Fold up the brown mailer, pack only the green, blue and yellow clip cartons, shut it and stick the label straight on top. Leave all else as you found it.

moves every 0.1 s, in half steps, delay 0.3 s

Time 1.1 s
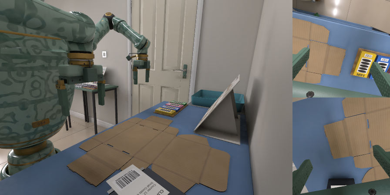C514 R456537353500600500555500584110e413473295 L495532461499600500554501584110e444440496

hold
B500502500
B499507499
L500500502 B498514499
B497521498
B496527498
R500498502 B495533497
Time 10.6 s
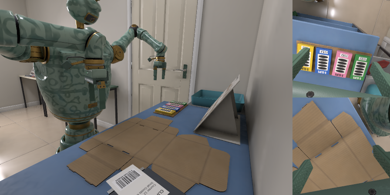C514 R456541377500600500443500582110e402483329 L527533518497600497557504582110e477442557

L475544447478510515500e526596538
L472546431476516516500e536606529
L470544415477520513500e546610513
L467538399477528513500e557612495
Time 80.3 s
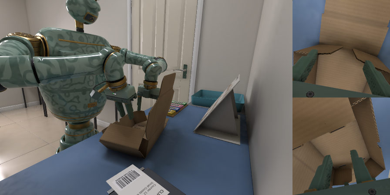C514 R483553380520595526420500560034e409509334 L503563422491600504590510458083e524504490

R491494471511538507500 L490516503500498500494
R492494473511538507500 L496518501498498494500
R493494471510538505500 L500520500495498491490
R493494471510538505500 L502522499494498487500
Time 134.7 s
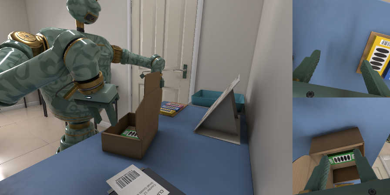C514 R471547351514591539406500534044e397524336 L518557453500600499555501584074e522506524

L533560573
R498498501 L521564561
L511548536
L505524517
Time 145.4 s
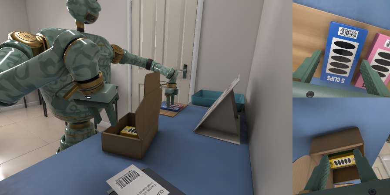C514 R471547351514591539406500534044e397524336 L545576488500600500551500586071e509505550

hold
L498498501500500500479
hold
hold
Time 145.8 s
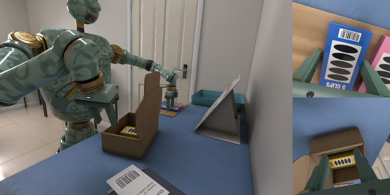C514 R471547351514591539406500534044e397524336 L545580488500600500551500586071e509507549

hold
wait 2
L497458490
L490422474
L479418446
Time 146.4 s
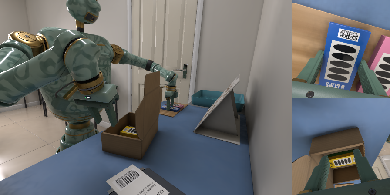C514 R471547351514591539406500534044e397524336 L545580488500600500551500586060e509507549

L471436421
L467446408
L463450407
L444460415498494501500
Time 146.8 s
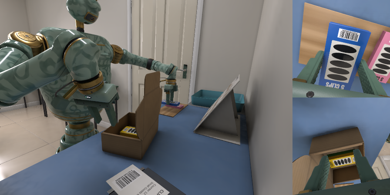C514 R471547351514591539406500534044e397524336 L542567481500600500551500586060e510505547

L426474424498490501500
L412488437499486503500
L403496444501484502500
L400498447501480502500
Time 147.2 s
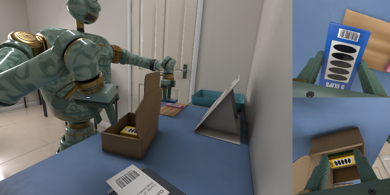C514 R471547351514591539406500534044e397524336 L532558462500600500548500588060e517507535

L403498444498482501500
L419496429498488501500
L437494413501494502500e514508395
L455494401e506508385
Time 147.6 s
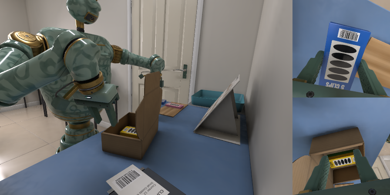C514 R471547351514591539406500534044e397524336 L513557450500600500537499593060e521507524

L466496396e499506387
L471496394e491504390
L473496391
L475498391
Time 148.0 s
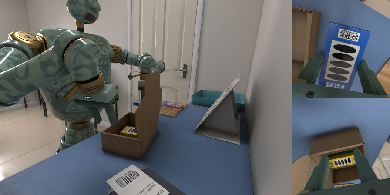C514 R471547351514591539406500534044e397524337 L500556432500600501534499594060e524508503

L475502391
L477514398496500499500e458516411
L478528408e452528425
L485554440e458544452
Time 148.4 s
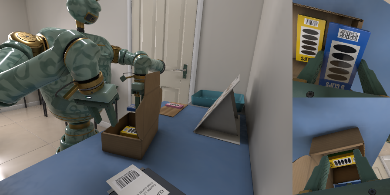C514 R471547351514591539406500534044e397524336 L494556409500600502533499594060e520508479

L493574471e469554482
L500574494
L502554499
L503528501
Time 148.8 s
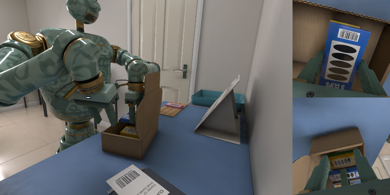C514 R471547351514591539406500534044e397524336 L490564393500600501533499594060e511512463

L501510502
L501502502
hold
R494498502 L501502502500500500514
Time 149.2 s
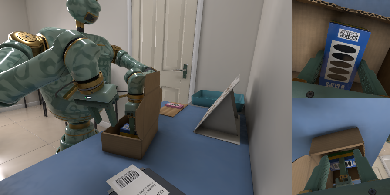C514 R471547351514591539406500534044e397524336 L490573392500600500533500594060e508520463

R466484513
R434470525 L501494502
R417464530 L499450504
R421466529 L500410508500502500470
R448476520501498502500 L498410521498510501500
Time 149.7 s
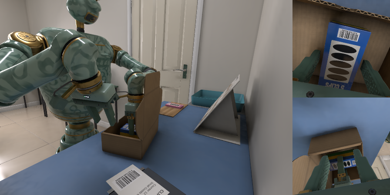C514 R469546352514591539406500534044e395524335 L491574392500600500533500594074e508520463

Re487496498 L495436537496520501500
L493462552494530500500
L492478563494536500500e525510559
L488484569492540500500
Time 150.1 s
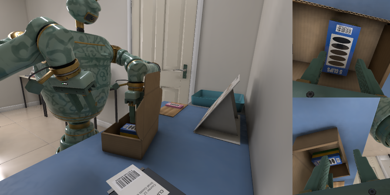C514 R454540357514591538406501534044e381519331 L490560394500600499536501593044e513511464

L488486569492540500500
L490488568494540500500
L490488568494540500500
L488486569491540499500
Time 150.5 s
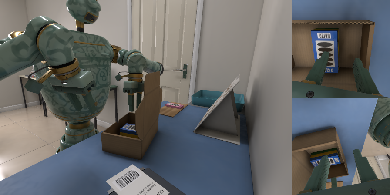C514 R454540357513591538406500533044e381519332 L489554406499600493557506582044e518512476

L488488569491540499500e506516567
L490488564494538500500e502516562
L490490555496532499500
L494494533498520501500
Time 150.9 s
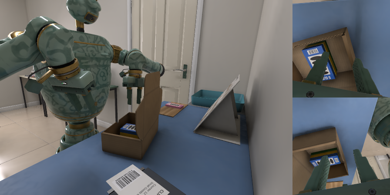C514 R454540357513591539406500533044e381519332 L487551420497599487578510562044e521514490

L496498514
hold
L500500500500500500500
hold
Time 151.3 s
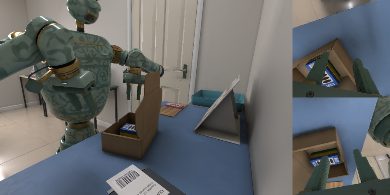C514 R454540357513591538406500533044e381519332 L485549431495598483590512543044e522516501

hold
hold
hold
B500499505
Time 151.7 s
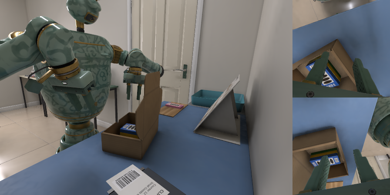C514 R454540357513591538406500533044e381519332 L485549431494598483590513542044e522516501

B501498519
B502496537
L501500502 B503494550
B503493554
B503494546
B502496531
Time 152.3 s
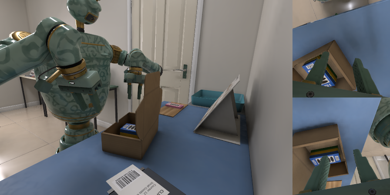C514 R459540360511591539404500528044e388519330 L486549435495598483587512547044e519516507

hold
hold
hold
hold
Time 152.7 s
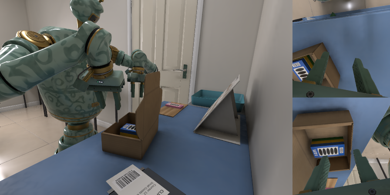C514 R472540366506591540401500515044e406519328 L489549444497598483581513558044e513516520

hold
R520534514 L514496496494512497514
R541566526500502500500 L525492491485526494500
R546580533496508500500 L533490490483532492500
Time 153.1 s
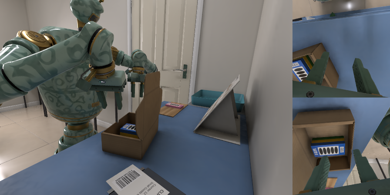C514 R473540367506591540401500515044e406519328 L489549445497598483580513558044e512516520

R536574532490516501500e523554540 L533490490483532492500
R524570532486524502500e514550537 L531490488483532492500
R518568530484528502500e506546534 L531490488481532492500
R513578527490520501500e496550539 L533490488481532494500
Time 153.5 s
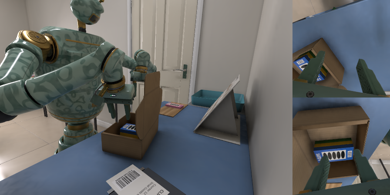C514 R480552371506592539402499518044e411527333 L495548443497597474590514542058e511520523

R508590521e489556546 L533490488483532492500
R503588512e483552542 L531490488483532492500
R500576504e482542534 L531490488483532492500
R500550502498502498500e487528524 L531490488483532492500
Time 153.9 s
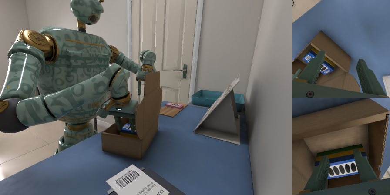C514 R484568377510595530406499533044e413537341 L502546440494592462597514518058e507525526

R498532500 L531490488481532492500
R498514500 L531490488481532492500e486524487
R498514500 L535492488483530492500
L538494484485528494500
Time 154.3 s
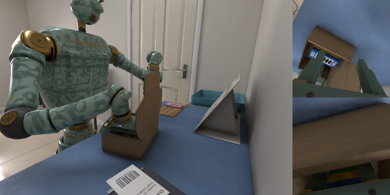C514 R484582378511595529406500534044e410546348 L508544438489588453599509493058e504530527

L546494481487524493500
L567494472492516497500
L586496464496506498500e519486439
L598498459e522480429
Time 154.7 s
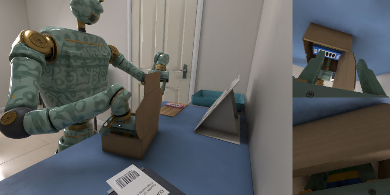C514 R484582378511595529406500534044e410546348 L516542435482582446596502471058e503533524

L591500453e520476427
L543504437498498500500e506488431
L489506423494498501500
L450504451488498499500
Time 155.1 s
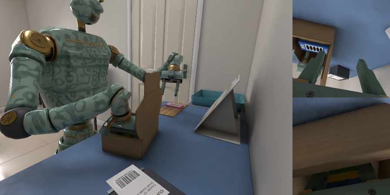C514 R484582378511595529406500534044e410546348 L533542428479581445594501465058e506531512

L437500495486498498500
L432498518484498498500
L429496512482500500500
L433496492482502498500e460548517
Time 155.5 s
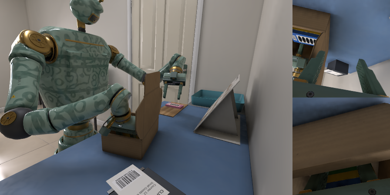C514 R484582378511595529406500534044e410546348 L530543417479577440594499466058e505531502

L436496471480502498500
R498514500500500500500 L446496450484502498500
L459494438488502499500
L478492432
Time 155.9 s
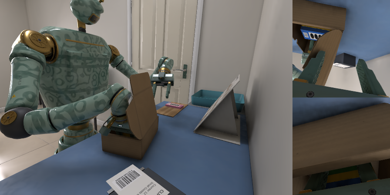C514 R484582378510595529406500534044e410546348 L517542418481569431594493467058e498541510

L497492436e499494442
L505492457
hold
hold
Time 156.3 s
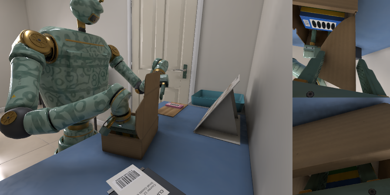C514 R484582378511595529406500533044e410546348 L510541406480564426593490466058e494546502

L502502500500498500460
L502502498500498500460
L502500498500500500460
L502500498500500500490
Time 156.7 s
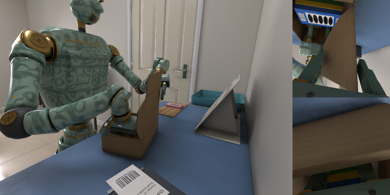C514 R484582378511595529406500533044e410546348 L510540402480564426594490466058e494545497

L502500498500500500491
L500500498500500500493
hold
hold
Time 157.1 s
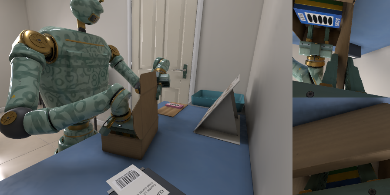C514 R484582378511595529406500533044e410546348 L510540402480564426594490466008e494545497

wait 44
R497470494
R495424491
R494392487
R490392481502500500514e513438452
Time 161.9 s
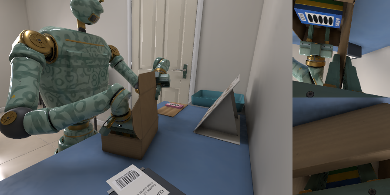C514 R484581378510595529406500534044e410546348 L510540402480564426593490466007e494545497

R481406460512498497500e487448457
R475422436521498494500e457460459
R471436419529500491500e442470464
R474446410529500491500e442474470
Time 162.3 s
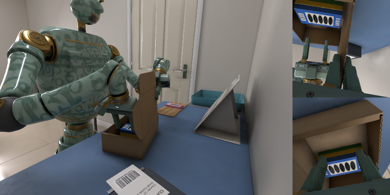C514 R482561375511595530406501534058e412536339 L510540402480564426594490466007e494545497

R485456405523498487500e459478478
R501464399514498484500e478482486
R519472399508500483500e505486493
R538478405506500483500e532488498
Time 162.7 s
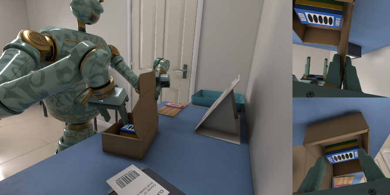C514 R477548357517586547406501534058e402529332 L510540402480564426594490466007e494545497

R564482428503500490500e569484506
R589486450e601476517
R605486464
R602490478
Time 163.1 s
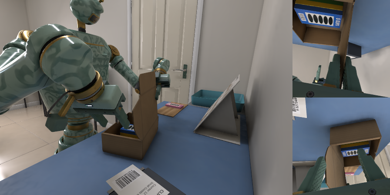C514 R482543337527580553406509533058e402525330 L510540402480564426594490466007e494545497

R575498526500500498500
R540506570504500496500
R492508569507500495500
R455504543511500495500
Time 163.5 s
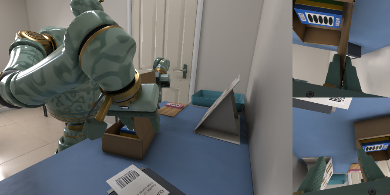C514 R502541331527579554406509533058e425518334 L510540402480564426594490466007e494545497

R439502529513500494500
R442502535516498496500
R457500549518498496500e454536503
R477498561518496496500
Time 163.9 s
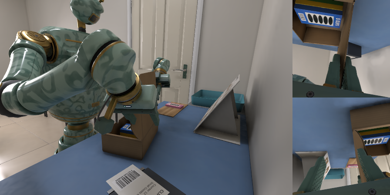C514 R499542342530575559406511534058e422524336 L510540402480564426593490466007e494545497

R496494569514496496500 L502502502500496498500
R512492569510498497500
R529490561
R538492548
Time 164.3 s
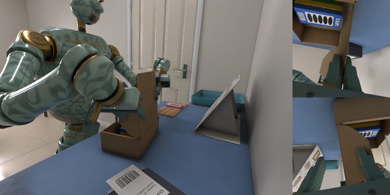C514 R492542353532567567406511533058e411532336 L510540402479564426593490465007e494544497

R527494527 L500500498
hold
R500498500
R500498500502500500460
